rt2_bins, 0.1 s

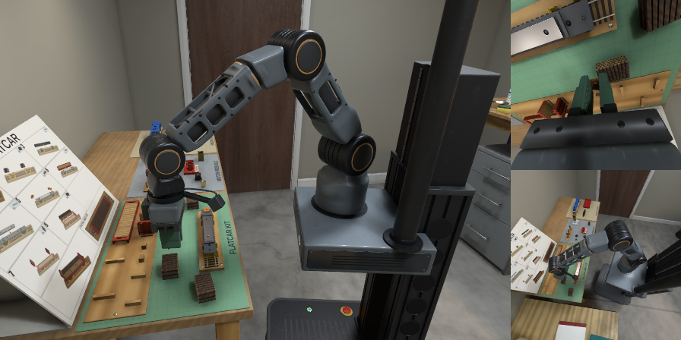R 466 270 60, 0 1 -100, -13 99 1, 13. Base. Camera 274 815 477, 3 -91 -42, -100 -4 1

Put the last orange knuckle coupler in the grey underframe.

0 122 128 129 128 128 160 239 128 128 128
